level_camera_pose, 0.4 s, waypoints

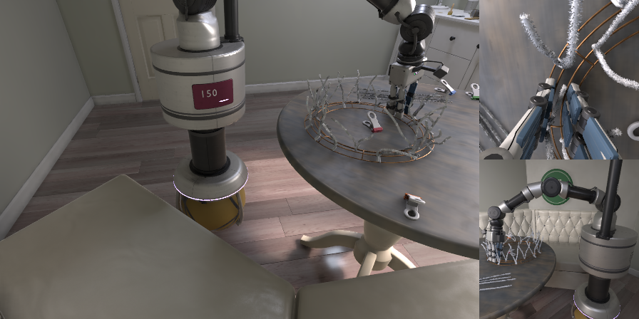R 502 376 791, 19 97 12, -84 23 -49, 18. Camera 698, -1 58 81, 100 2 0
R625594448519597512416523451018

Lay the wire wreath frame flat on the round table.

R625596447519598511416522451000
